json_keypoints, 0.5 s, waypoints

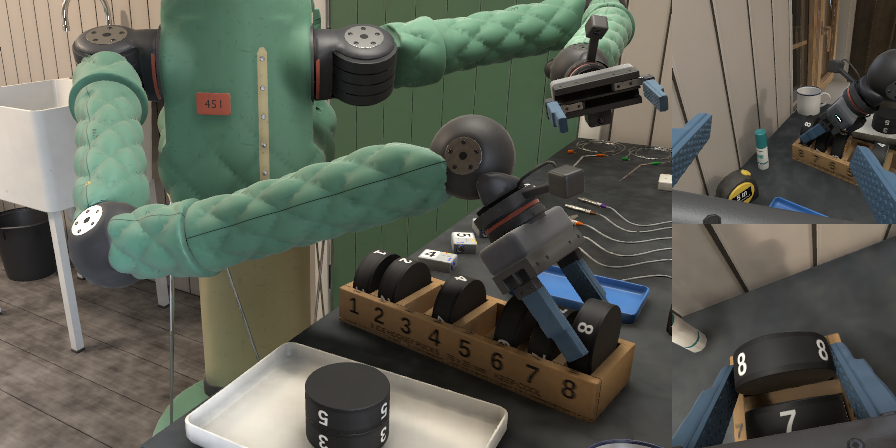R 873 403 68, 48 49 -73, 71 -70 -1, 72. L 604 521 231, 98 -18 -11, -20 -95 -25, 110. Camera 1459 122 397, -94 5 -34, 5 100 0
{"right": {"points": [815.7, 343.6, 154.7, 840.5, 435.1, 68.0, 905.7, 370.6, 67.2]}, "left": {"points": [486.6, 541.8, 244.6, 591.0, 459.1, 215.0, 616.9, 582.2, 248.0]}}

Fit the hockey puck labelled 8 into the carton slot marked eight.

{"right": {"points": [815.0, 343.8, 148.6, 835.5, 440.1, 62.0, 910.8, 365.7, 61.7]}, "left": {"points": [486.5, 541.6, 244.6, 590.9, 459.0, 215.1, 616.8, 582.0, 248.2]}}
